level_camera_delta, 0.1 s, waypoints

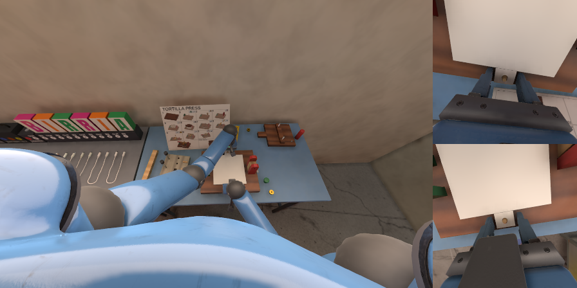R 79 818 228, -1 95 30, 100 0 2, 52. L 72 822 461, 0 100 0, -100 0 -3, 52. Base. Camera 870, 0 84 54, 100 0 0

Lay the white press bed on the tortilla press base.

R500500500499500500500 L500500500500499500500 B499500500
